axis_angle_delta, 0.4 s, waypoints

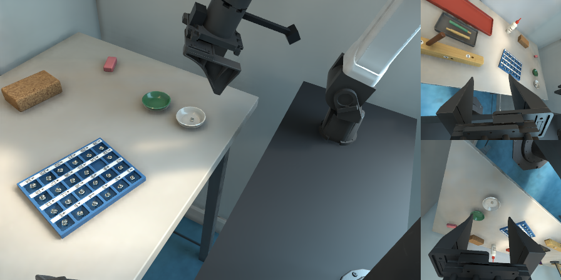R 300 -260 116, 31 14 -94, -51 86 -4, 75. L 254 221 151, 74 -30 -60, 15 -80 58, 75. Camera 95 251 488, 27 -66 -70, -89 -45 8

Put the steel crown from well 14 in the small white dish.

right position: -0.2 -0.1 -0.2
left position: 0.0 0.0 0.0
